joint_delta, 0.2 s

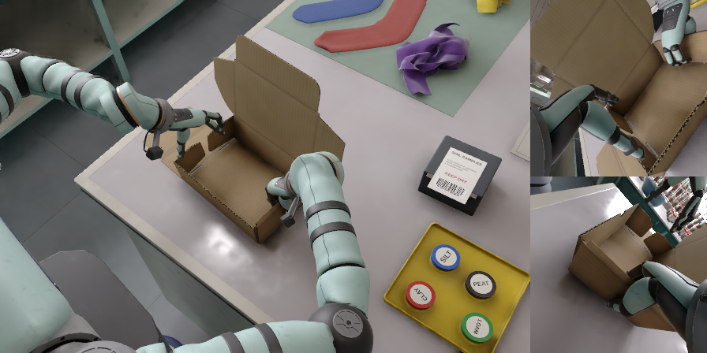R joints 70 44 -65 84 114 -73 -20, 509 -84 22, -1 -13 -99, 3 99 -13, 10, tips 11 27 103, 17 49 104, 2 51 104. L joints 60 54 -55 126 66 -97 97, 477 118 106, 10 -2 -99, -97 21 -10, 81, tips 12 11 103, 18 -88 105, 4 -90 105. Torso joints 250. Base. Camera 140 -480 924, 37 44 -82, 71 -70 -6

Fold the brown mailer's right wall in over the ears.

R501499497499498499503490t504534481i500480489m501487495 L508479481507517373667500t500500500i500499500m500500500 B500500500
